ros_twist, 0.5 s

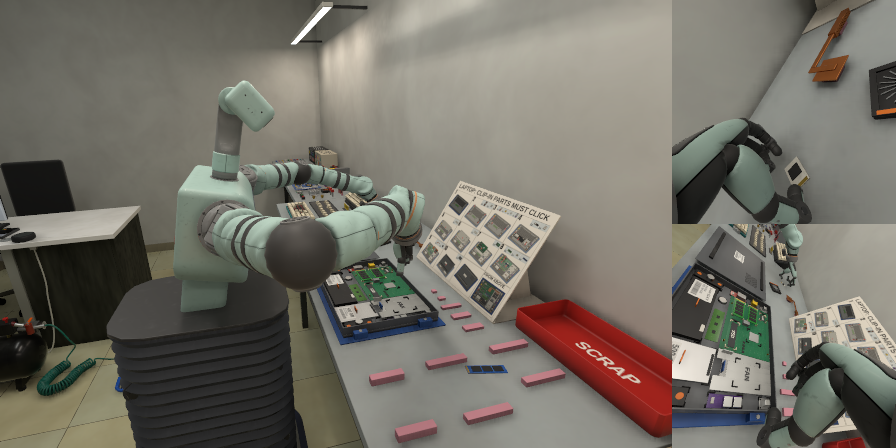R 448 -249 163, 0 0 -100, 57 82 0, 24, tips 13 14 90, 14 65 91, 5 36 62. L 680 428 12, 0 1 -100, -93 37 0, 25, tips 13 -13 90, 13 -65 92, 6 -37 62. Base. Camera 127 -943 534, 22 92 -32, 97 -25 -3

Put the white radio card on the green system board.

right_twist: {linear: {x: 0.001, y: 0.000, z: 0.000}, angular: {x: 0.00, y: 0.00, z: 0.00}}
right_gripper: {position: 0.025}
right_thumb: {thumb_x: 0.000, thumb_y: 0.000, thumb_z: 0.000}
right_index: {index_x: 0.000, index_y: 0.000, index_z: 0.000}
right_middle: {middle_x: 0.000, middle_y: 0.000, middle_z: 0.000}
left_twist: {linear: {x: 0.000, y: 0.002, z: -0.024}, angular: {x: 0.00, y: 0.00, z: 0.00}}
left_gripper: {position: 0.026}
left_thumb: {thumb_x: 0.000, thumb_y: 0.000, thumb_z: 0.000}
left_index: {index_x: 0.000, index_y: 0.000, index_z: 0.000}
left_middle: {middle_x: 0.000, middle_y: 0.000, middle_z: 0.000}
cmd_vel: {linear: {x: 0.000, y: 0.000}, angular: {z: 0.000}}
